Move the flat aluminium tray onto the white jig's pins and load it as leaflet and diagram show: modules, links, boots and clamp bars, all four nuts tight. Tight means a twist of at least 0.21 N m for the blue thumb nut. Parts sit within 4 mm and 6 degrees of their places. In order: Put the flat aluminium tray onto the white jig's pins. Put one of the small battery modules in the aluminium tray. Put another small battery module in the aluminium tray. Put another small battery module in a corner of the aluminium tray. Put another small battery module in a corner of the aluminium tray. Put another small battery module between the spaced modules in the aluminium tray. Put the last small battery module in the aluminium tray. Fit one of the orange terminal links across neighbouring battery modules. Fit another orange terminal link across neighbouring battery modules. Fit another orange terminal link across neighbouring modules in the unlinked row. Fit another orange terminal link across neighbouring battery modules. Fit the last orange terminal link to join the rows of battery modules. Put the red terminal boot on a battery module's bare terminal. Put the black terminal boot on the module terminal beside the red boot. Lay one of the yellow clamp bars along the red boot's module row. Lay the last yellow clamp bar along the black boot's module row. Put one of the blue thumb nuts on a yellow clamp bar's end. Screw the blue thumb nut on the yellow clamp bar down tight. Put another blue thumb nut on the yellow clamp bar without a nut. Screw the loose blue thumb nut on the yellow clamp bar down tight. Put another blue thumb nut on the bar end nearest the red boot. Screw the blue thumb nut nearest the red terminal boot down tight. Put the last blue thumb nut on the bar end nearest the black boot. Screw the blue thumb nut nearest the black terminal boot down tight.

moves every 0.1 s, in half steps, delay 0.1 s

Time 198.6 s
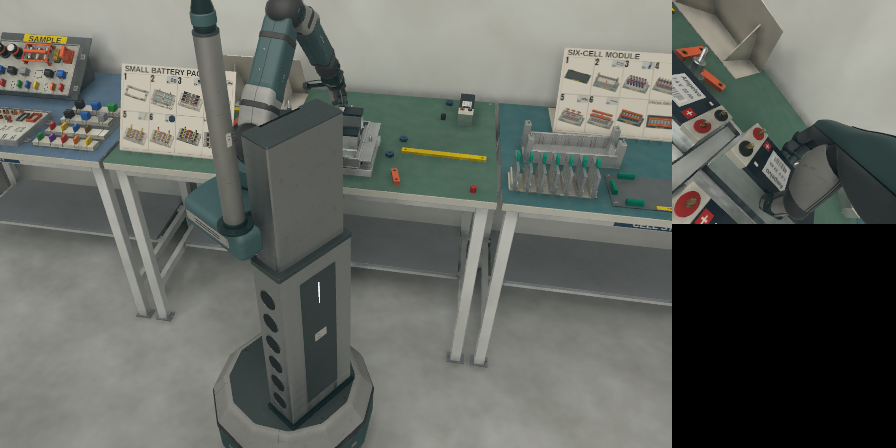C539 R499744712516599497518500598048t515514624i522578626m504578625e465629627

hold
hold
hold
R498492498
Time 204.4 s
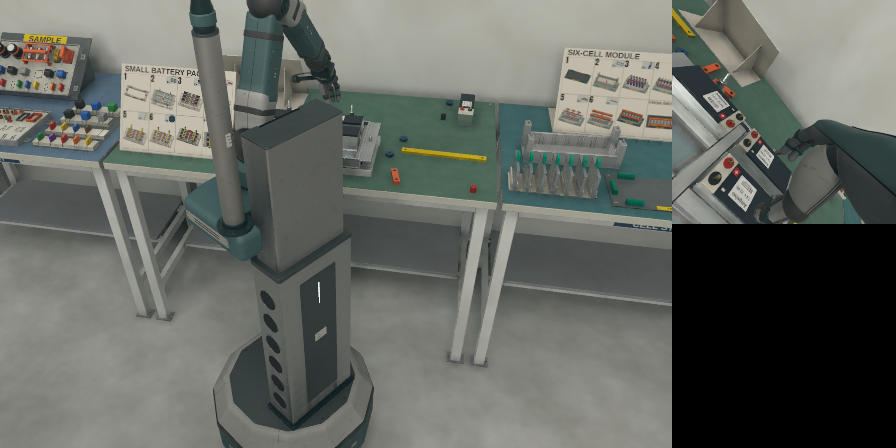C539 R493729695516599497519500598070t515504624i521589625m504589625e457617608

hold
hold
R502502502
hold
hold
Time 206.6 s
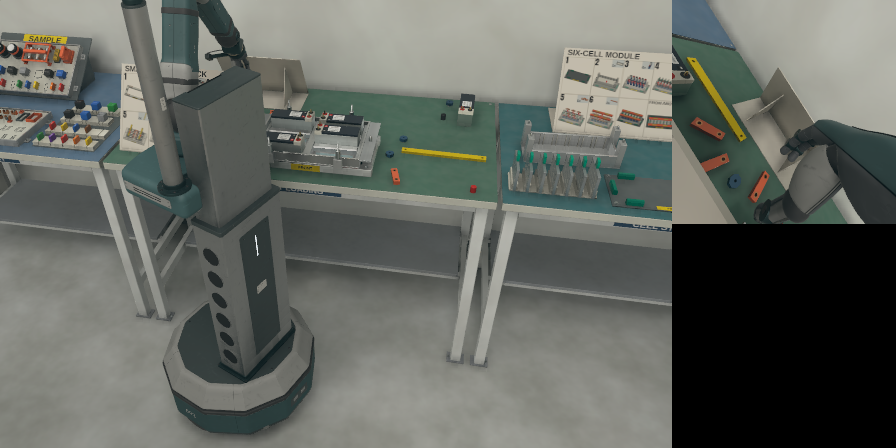C539 R405730747516599500498500600070t515504624i521589625m504589625e389617655

B551501520
B543501518
R503500499 B534501514
B526500509
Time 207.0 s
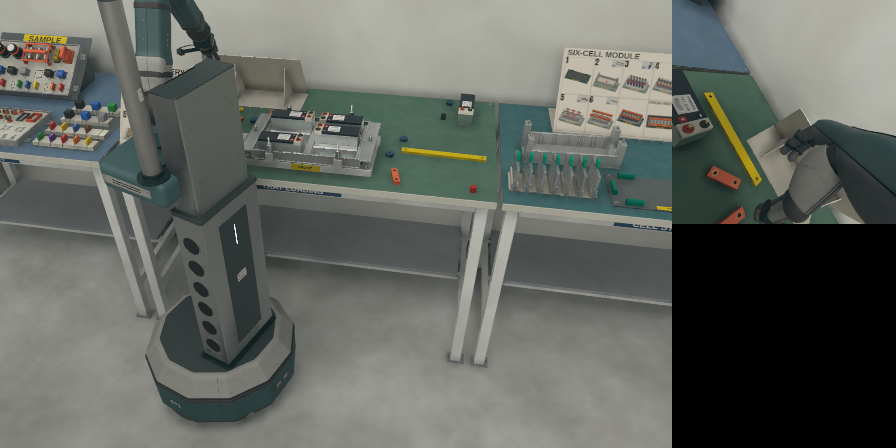C539 R381730758516599501492500600070t515504624i521589625m504589625e371617664

B516500505
B507500503
hold
hold
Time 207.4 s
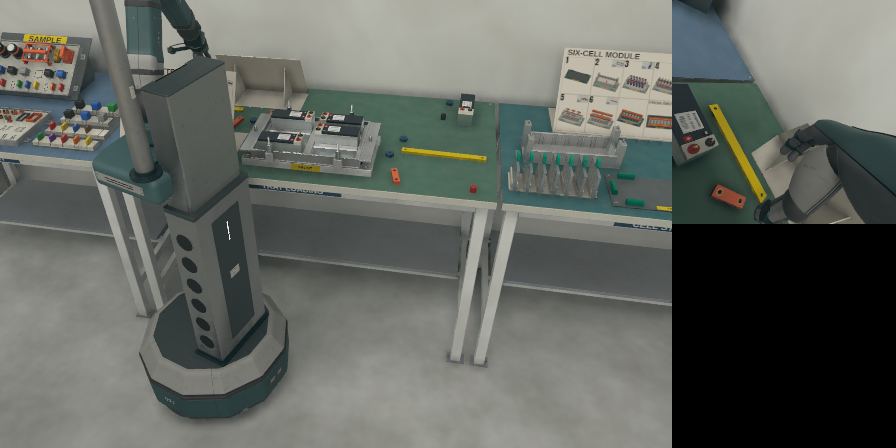C539 R377730760516599501491500600070t515504624i521589625m504589625e366617666

hold
hold
hold
hold
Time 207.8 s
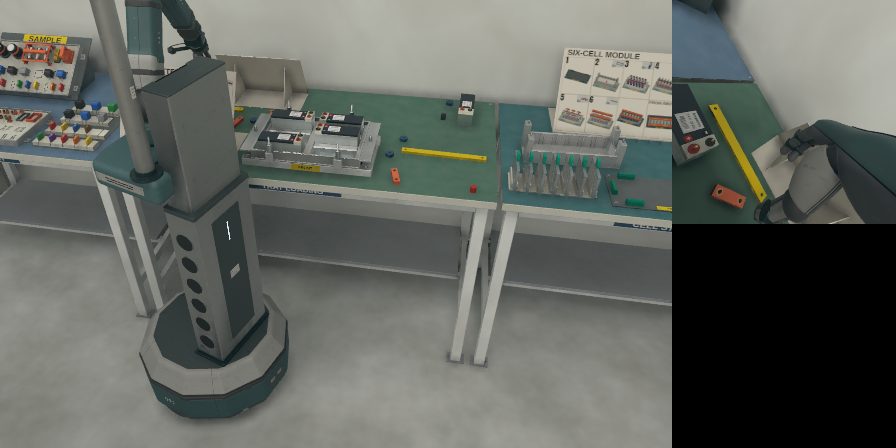C539 R376730760516599501491500600070t515504624i521589625m504589625e366617666

R487504502489484492500
R477510506478464482500
R469514508472452476500
R462516507469444477500
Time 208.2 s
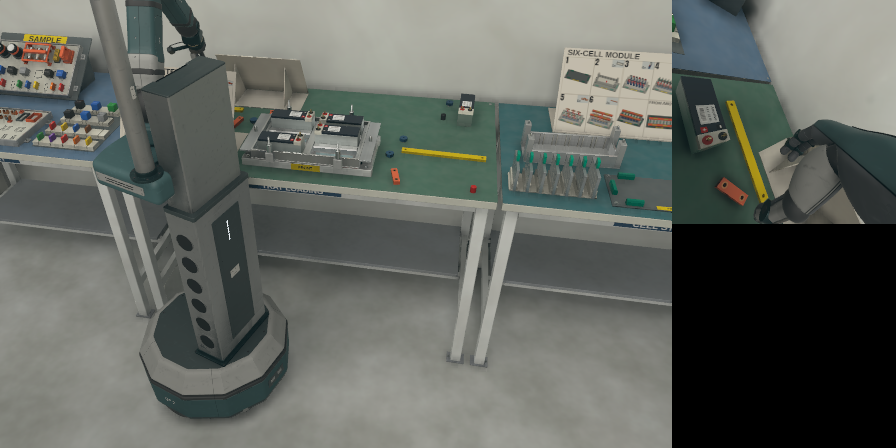C539 R373731760528596493470516594070t515504624i521589625m504589625e365619671

R461516506469440477500
R461516506468440479500
R461516505469438482500
R461516505468438483500
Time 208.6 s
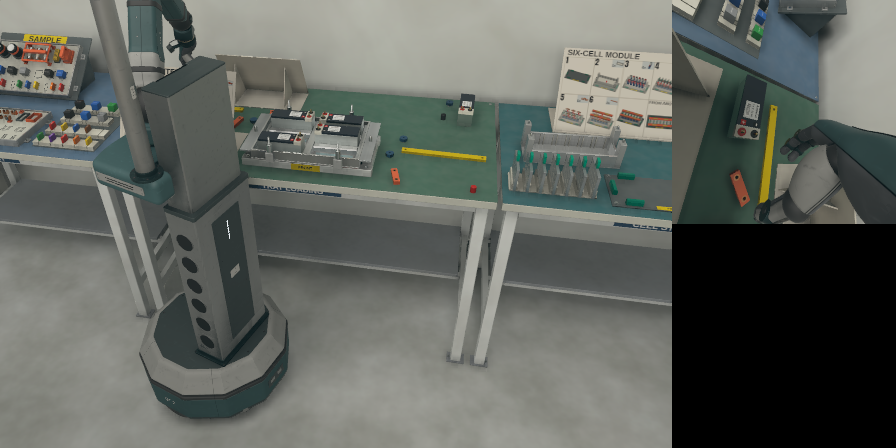C539 R365735761547587489436543564070t515504624i521589625m504589625e362624680

R461516505469438486500
R464516504470436489500
R467514503469436490500
R465514502469436495500
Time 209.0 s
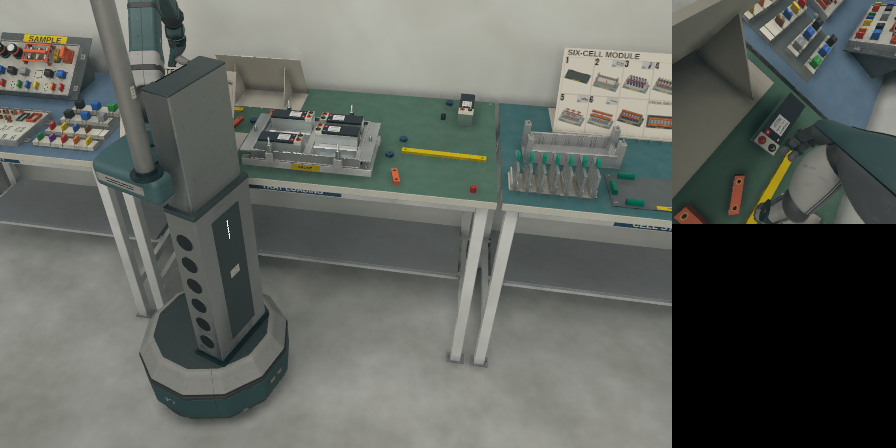C539 R359737762558581494422558523070t515504624i521589625m504589625e359629687

R464516504468436497500
R467516503469436499500
R469516504467436503500
R469514504466438505500
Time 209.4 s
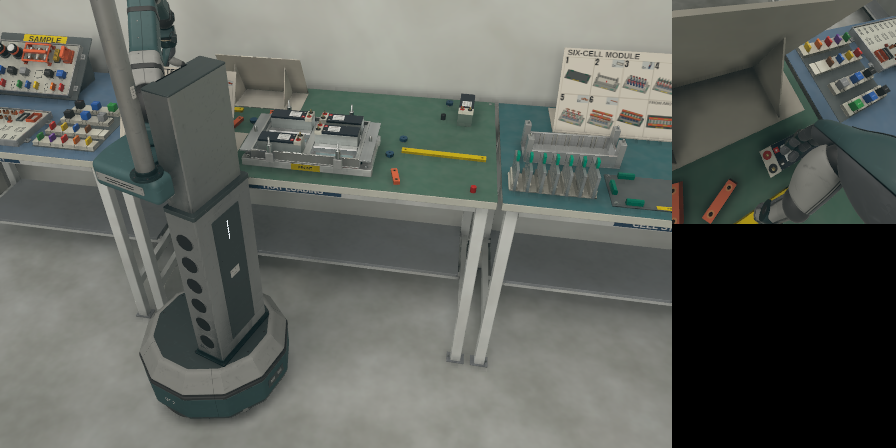C539 R351741763560580504425558469070t515504624i521589625m504589625e354637696

R469514504466438509500
R469514504465438511500
R468514506463440514500
R469516508462442516500
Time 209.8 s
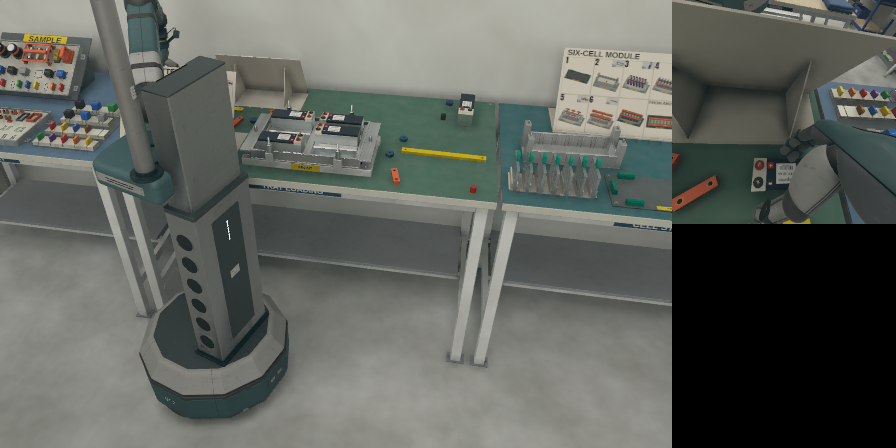C539 R344744764550586509447539425070t515504624i521589625m504589625e348649704

R469516508463446519500
R469514507462450521500
R475512505470460518500
R480510503479472514500
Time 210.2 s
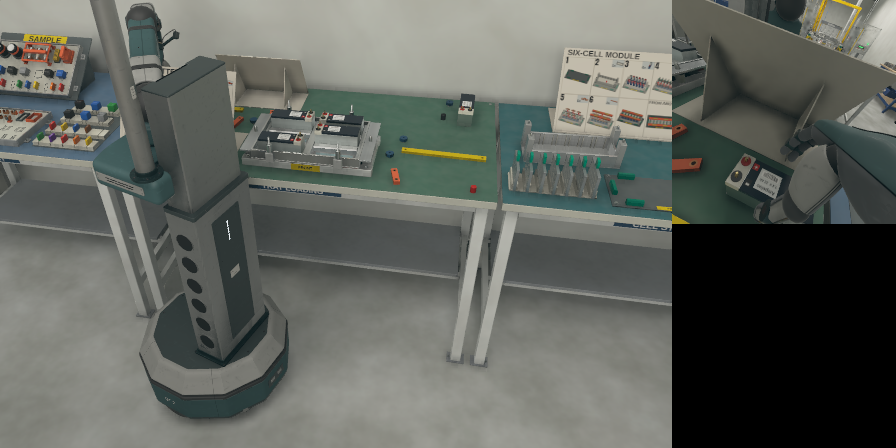C539 R337747766533594499481506402070t515504624i521589625m504589625e342669713

R490504502487486507500
R497502501496496503500
hold
hold
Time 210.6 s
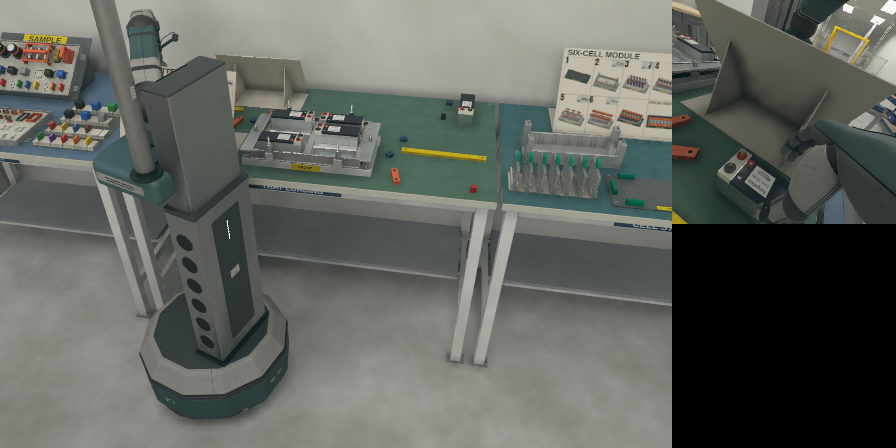C539 R335748766530595496488500401070t515504624i521589625m504589625e341673714

R504522493
R507544490
R507550490
R505548496
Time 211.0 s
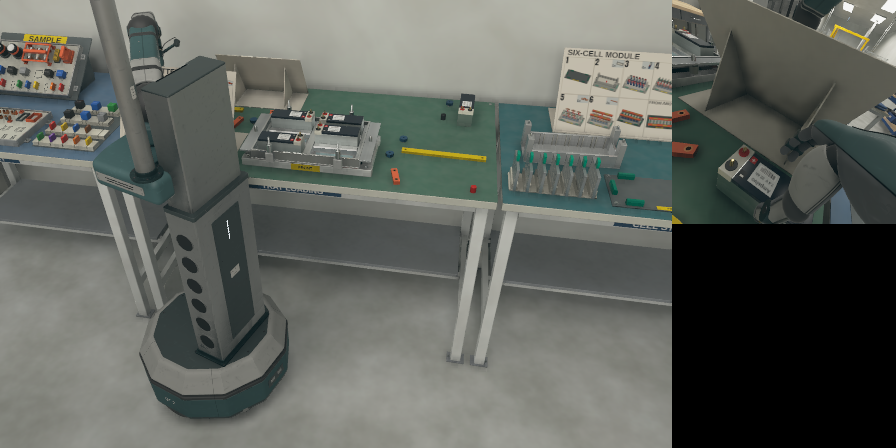C539 R336755764530595496487500401070t515504624i521589625m504589625e342674715

R501542498
R501536498
R500520500
hold
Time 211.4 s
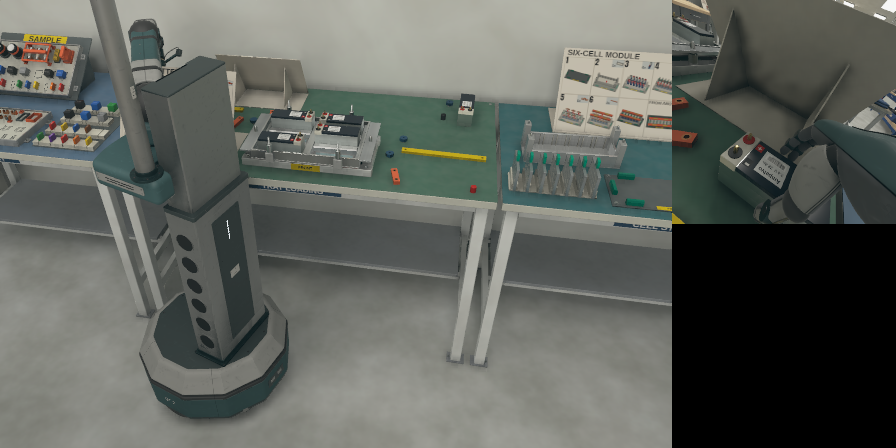C539 R337763764530595496487500401070t515504624i521589625m504589625e342678716

hold
Rt500507500i500494500m500494500
Rt500513500i500488500m500488500
Rt500513500i500488500m500488500
Rt500503500i500498500m500499500
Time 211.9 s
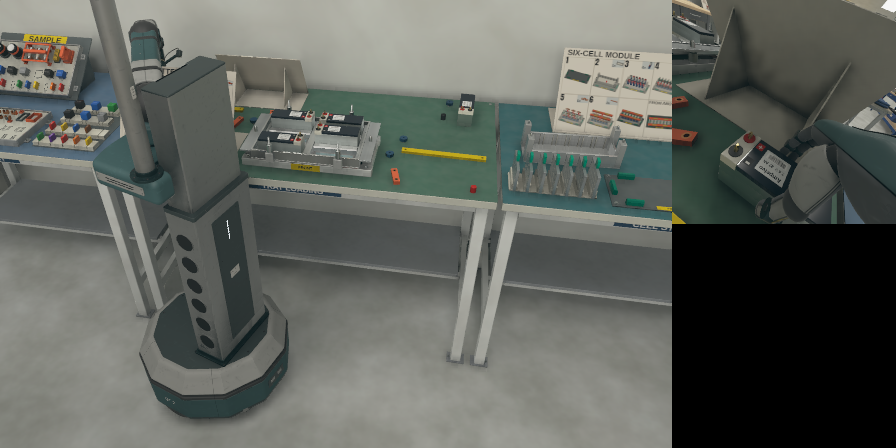C539 R336763764530595496487500401054t515512624i521582625m504581625e342678716

Rt500509499i500494499m500499499
Rt501521496i499487498m500495498
Rt502529493i499480497m500491498
Rt502527494
Rt502530493i500477496m501488498
hold
Rt502529493i499478496
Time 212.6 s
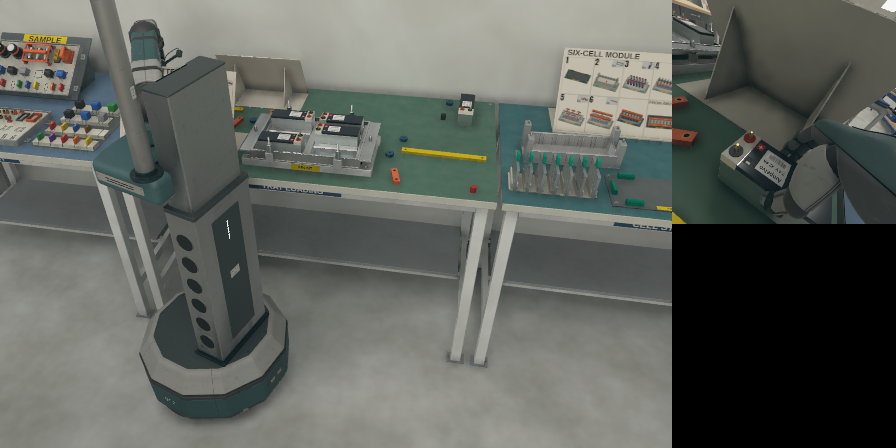C539 R336763764530595496487500401048t515517624i521580625m504579625e342678716

R502494501t502527493i499480496m500490498
R506470501t502525494i499481497m500491498
R514442503502502501500i500482497
R535418507506508501500t503523495i500483497
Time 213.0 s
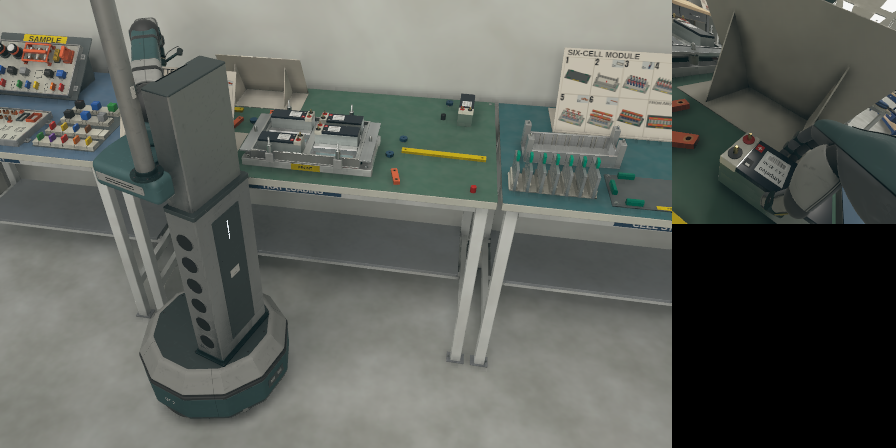C539 R338760765530595496487500401048t514516624i521580625m504579625e342677716

R557406512510512503500i500484497m500492498
R569406516512516502500t503522496m500492499
R571412515512516502500
R568414513511516501500t503521496i499485498
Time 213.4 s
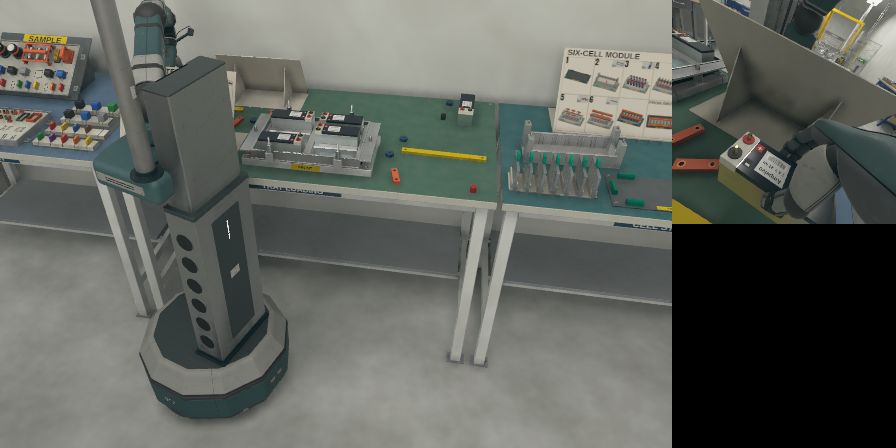C539 R350741768528596501477508403048t514516624i521580625m504580625e350663712

R565414514511516501500
R562418515512514499500
R559424513512514499500
R545436508509510500500
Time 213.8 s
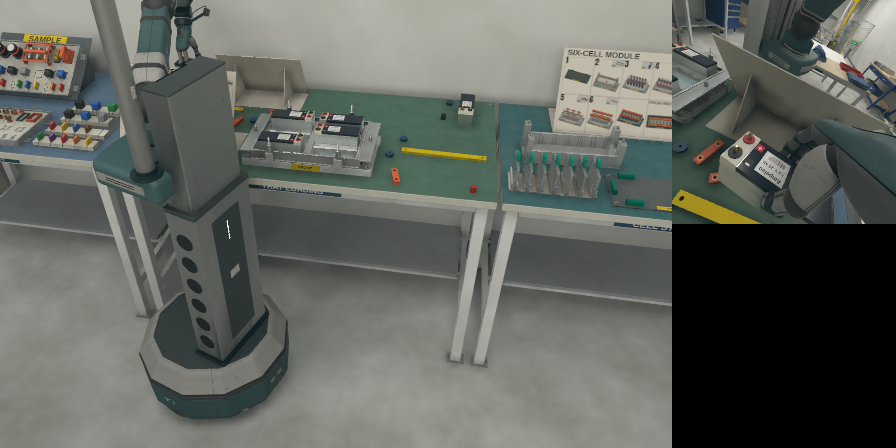C539 R365724771527596506466516407048t515516624i521580626m504579626e359653709

R529454506504506500500
R512476504503504499500
R502490501
hold
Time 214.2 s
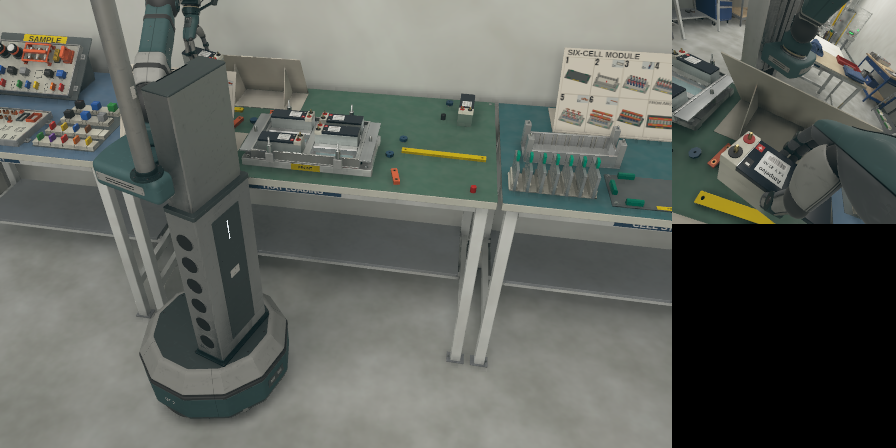C539 R371717773528596508462519409048t515516624i521580626m504579626e364651707

hold
R496494498
hold
R496494498
R496494498
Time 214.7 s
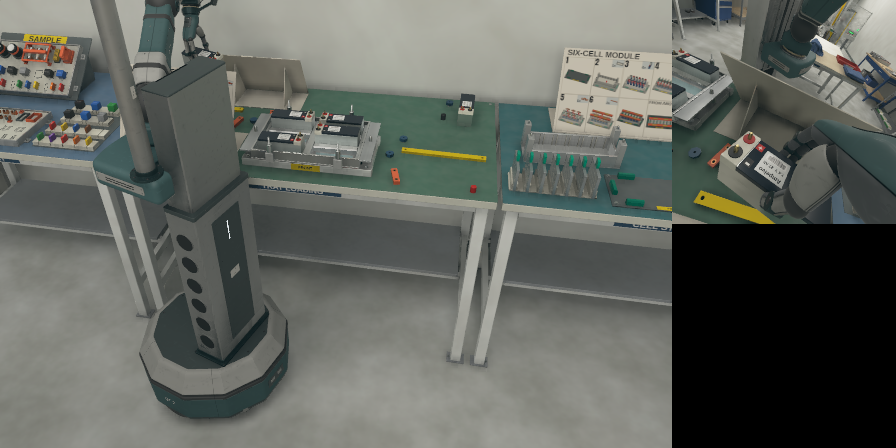C539 R371717773528596508462519409048t515516624i521580626m504579626e363651707

hold
hold
R499494497
hold
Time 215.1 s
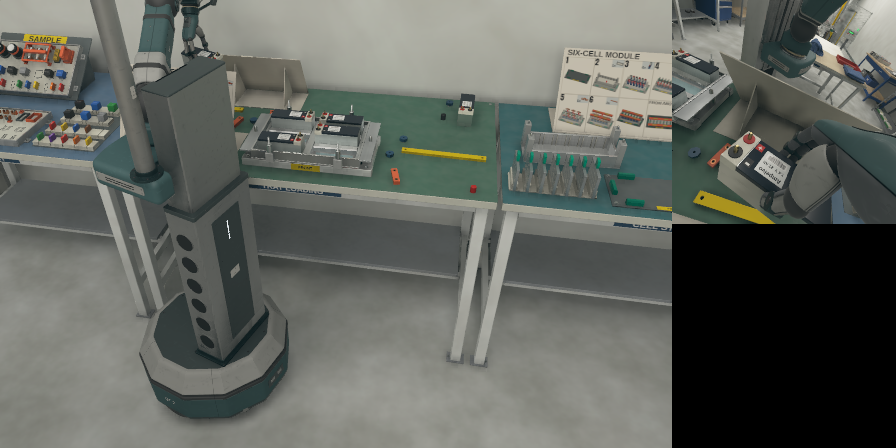C539 R371717773528596508462519409048t515516624i521580626m504579626e363651707

B496500500
B489500500
B480500501
B473500501
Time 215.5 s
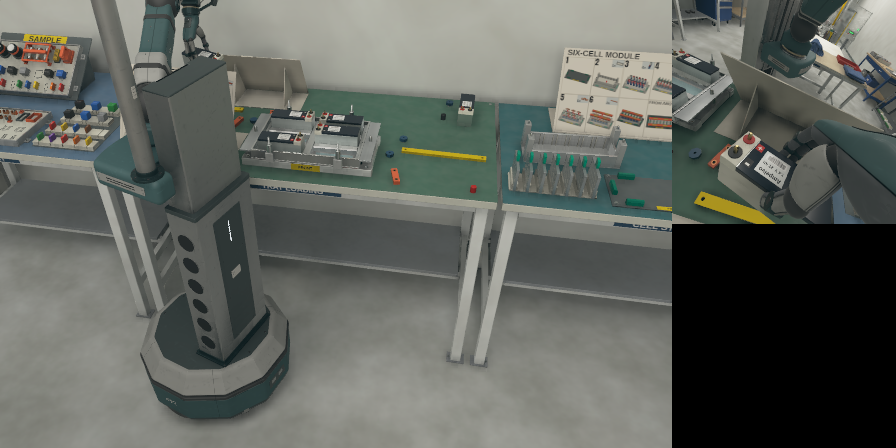C539 R373717771528596508462519409048t515516624i521580626m504579626e367651705

B465500501
B458500502
R502494496 B452500502
B447500502
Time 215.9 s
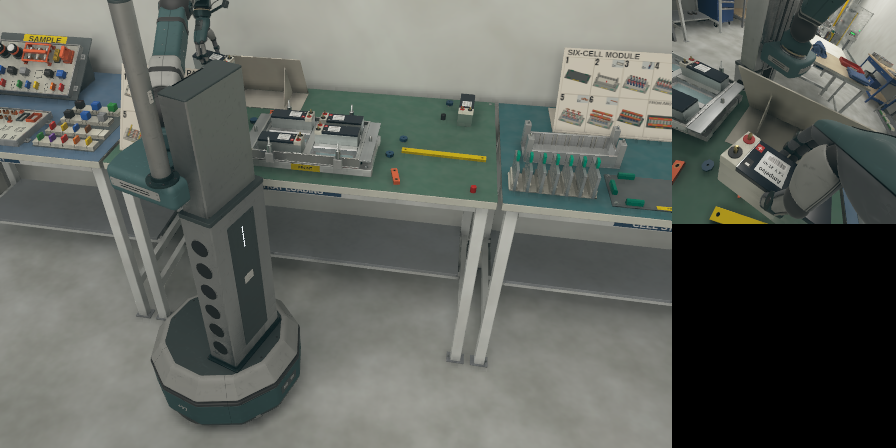C539 R387717763528596508463519409048t515516624i521580626m504579626e382651696

B441500503
B436500503
B434500503
B432500503
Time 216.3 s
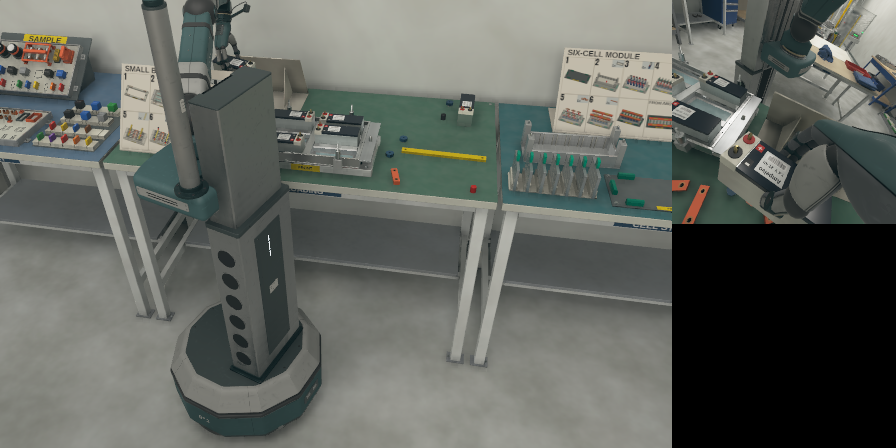C539 R406717753528596509463519409048t515516624i521580626m504579626e399650687

B430500503
B429500503
B429500503
B431500503
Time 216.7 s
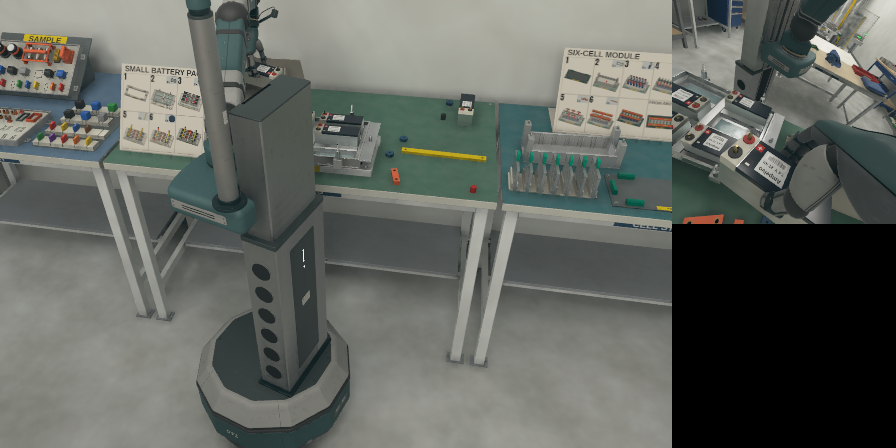C539 R436717736528596509464519409048t515516624i521580626m504579626e433650669

B434500503
B437500503
B441500503
B446500502
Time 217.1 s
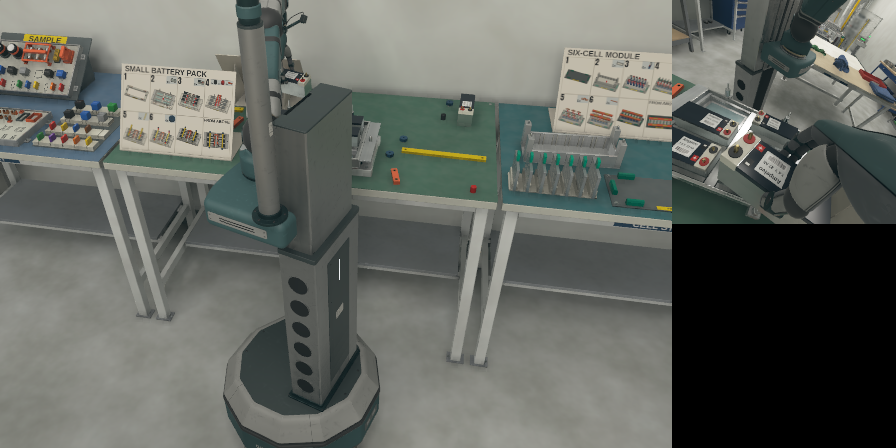C539 R460717723528596509465519408048t515516624i521580626m504579626e457650656

B451500502
B457500502
B464500502
B472500501
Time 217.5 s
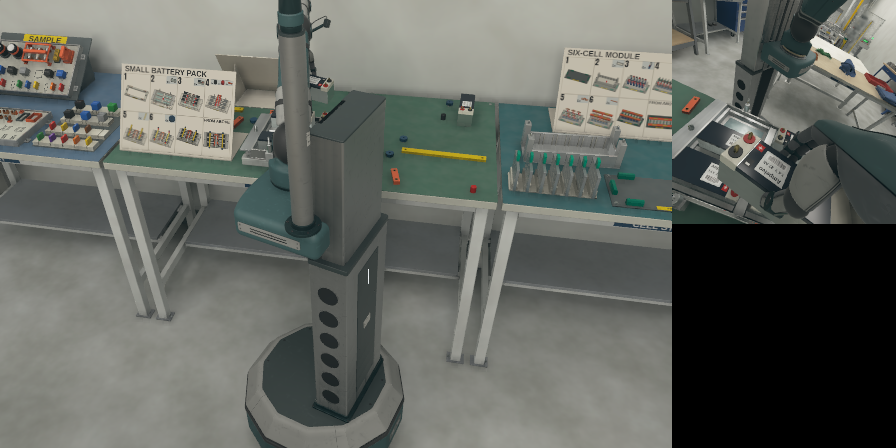C539 R478717714528596509465519408048t515516624i521580626m504579626e473650647

B480500501
B488500500
hold
hold
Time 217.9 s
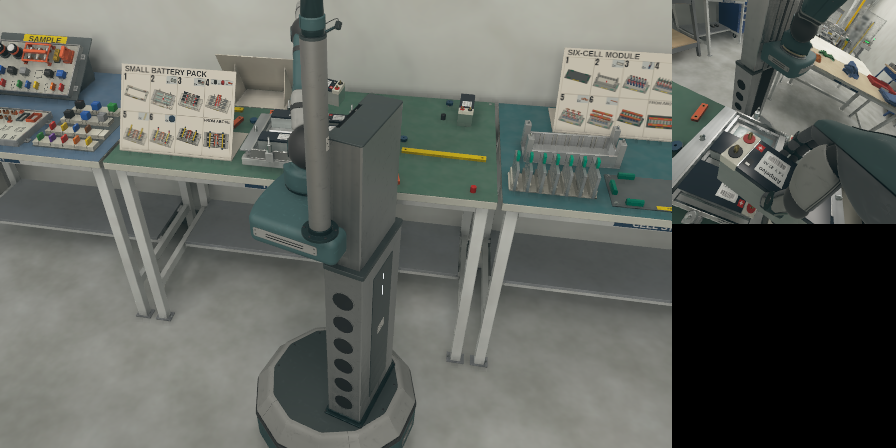C539 R484717710528596509466519408048t515516624i521580626m504579626e478650645

R492496498 B500500500
R474504490496494500500
R446514481491488499500
R420524475488484498500
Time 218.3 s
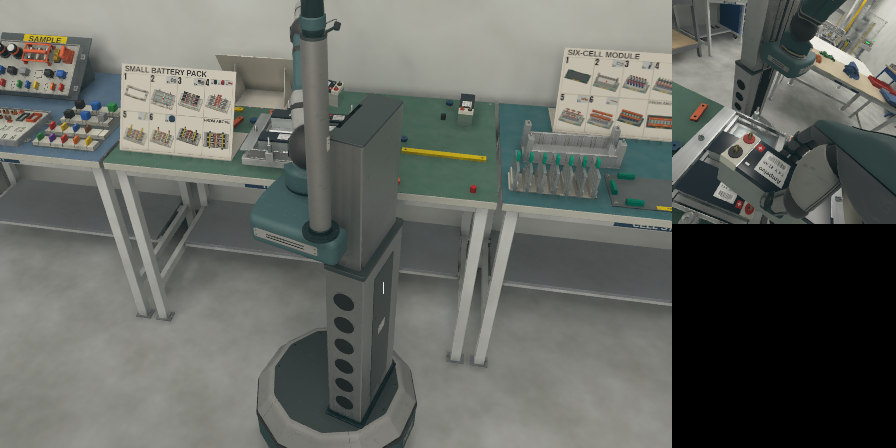C539 R482718710527596509467518407048t515516624i521580626m504579626e477651645

R407530472486482497500
R407532470486480497500
R411536470486480497500
R432554477490486497500
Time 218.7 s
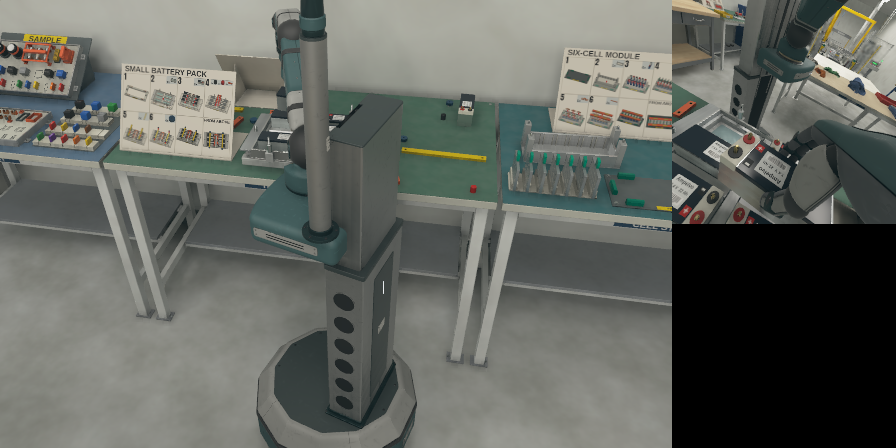C539 R462726704529596503480509402048t515516624i521580626m504579626e466654646

R457572487494490499500
R482568495
R498552499
R503524499500500500500
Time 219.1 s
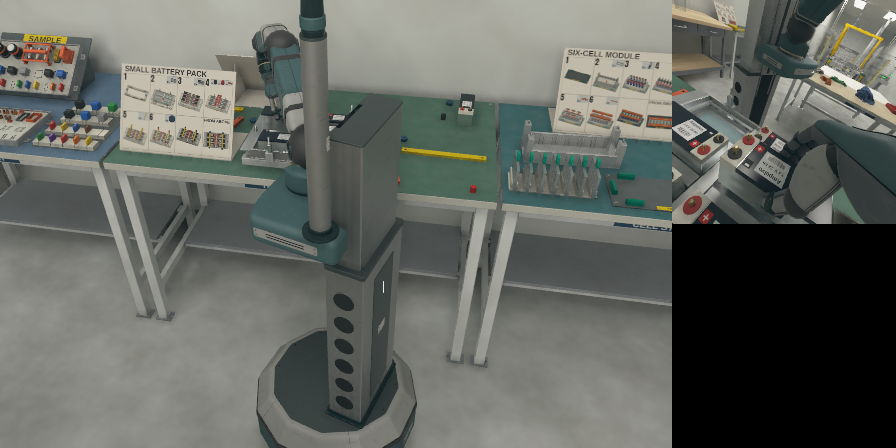C539 R451742700530595499489503401048t514516624i521579626m504579626e459664649

hold
hold
hold
R501494498
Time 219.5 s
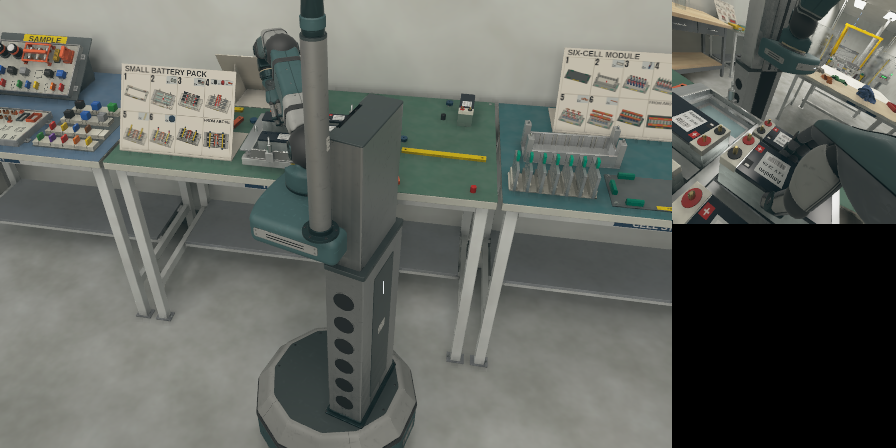C539 R452744700530595499489503401048t514516624i521579626m504579626e459664649

hold
R502496497498502499500
R505500496496504495500
R505506496496504495500
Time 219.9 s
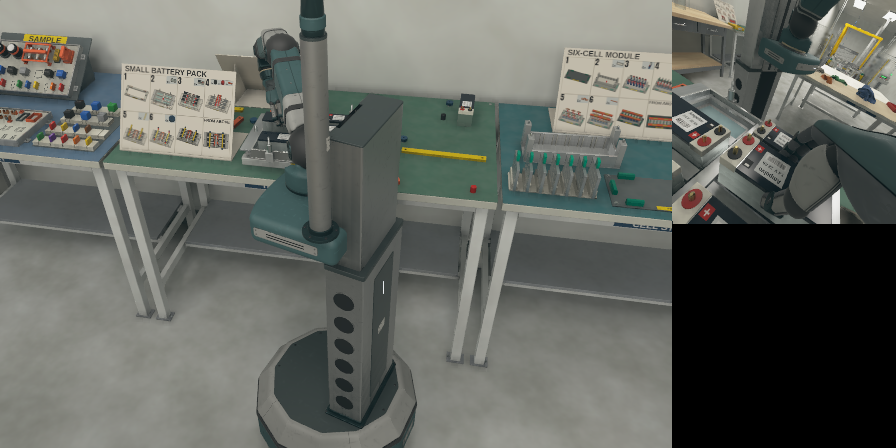C539 R452745700531595498488502401048t514516624i521579626m504579626e459665649

R504510498
R501510498
R498508499
R496506500
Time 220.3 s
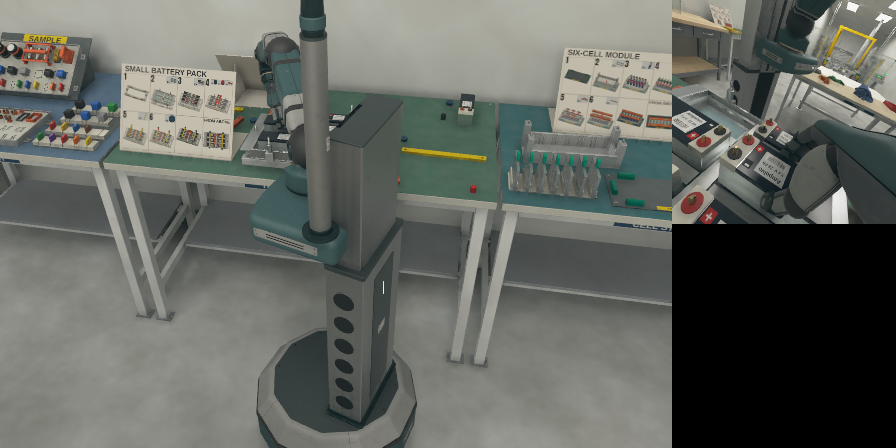C539 R453748700532595496486501401048t514516624i521579626m504579626e459667650

R495504501
R496504500
R498504499
R501506498
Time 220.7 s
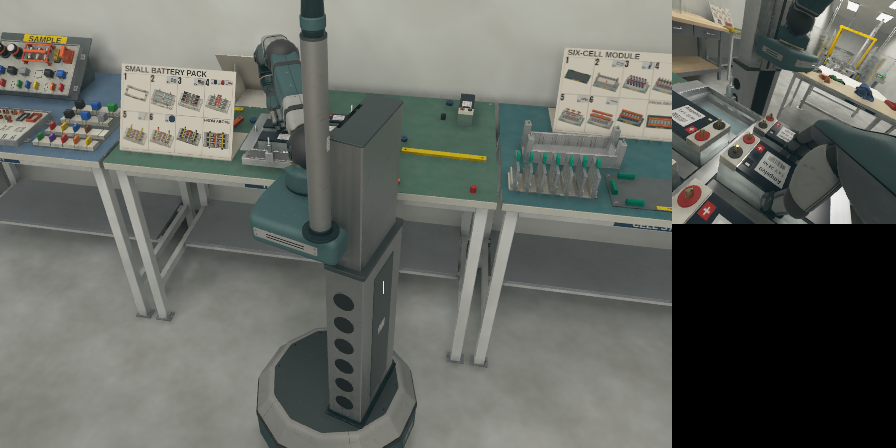C539 R452750700533594496487501401048t515516624i521579626m504579626e458669651

R503506499
R501504498
hold
Rt503521496i500486498
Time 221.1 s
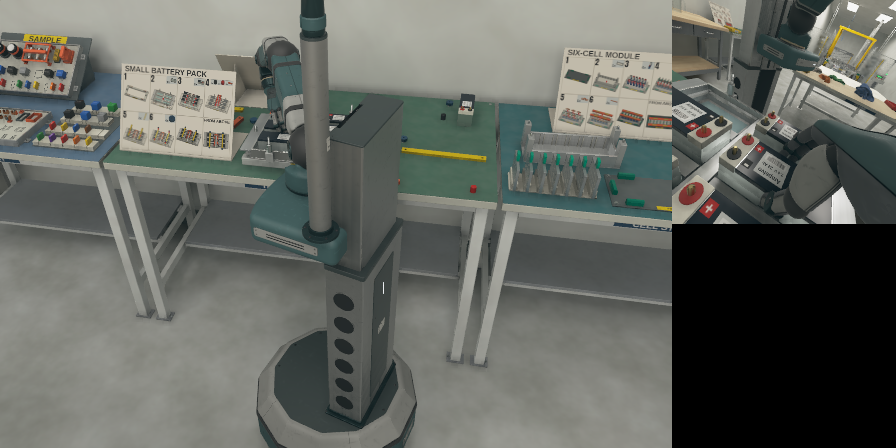C539 R453752700532595496486500401048t515516624i521579626m504579626e459670651

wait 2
R499504497t501511499i500493499m500497499
Rt499500500i499500500m500500501
Rt500498500i500502500m500502500
Rt501496500i500504500m500505500
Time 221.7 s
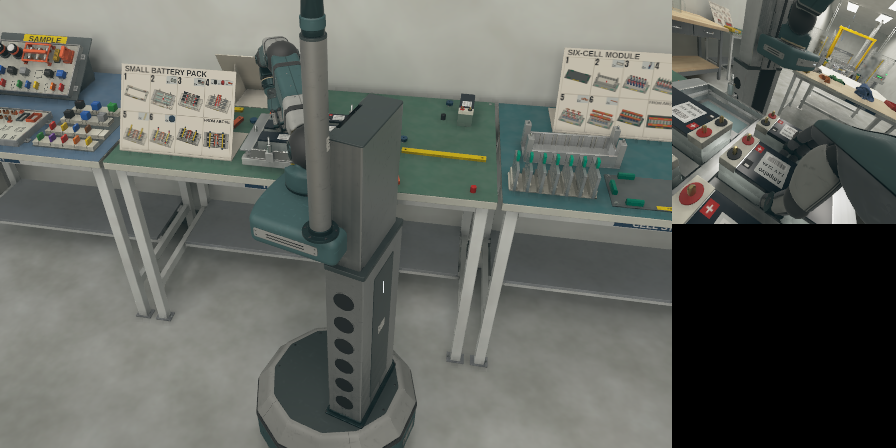C539 R453752700532595496486500401051t514514625i521580626m504579626e459670651

Rt501494500i500506500m500507500
Rm501507500
Rt500498500i500501500m501507500
Rm501508500
